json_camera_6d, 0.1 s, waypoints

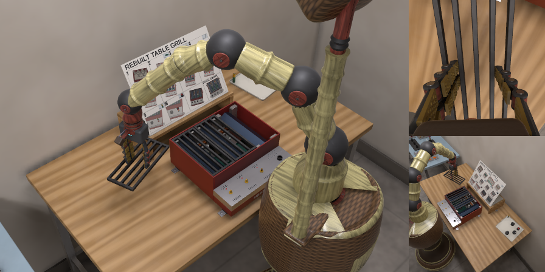R -240 87 1806, 0 71 70, 88 33 -34, 59. Base. Camera 1503, 0 -71 -70
{"arm": {"position": [-0.240, 0.087, 1.806], "rotation": [0.470, -0.619, 0.629, 0.882, 0.329, -0.336], "gripper": 0.059}, "base": [0.000, 0.000, 0.000]}

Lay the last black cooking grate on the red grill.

{"arm": {"position": [-0.194, 0.044, 1.795], "rotation": [0.327, -0.665, 0.672, 0.945, 0.222, -0.240], "gripper": 0.049}, "base": [0.000, -0.001, 0.000]}
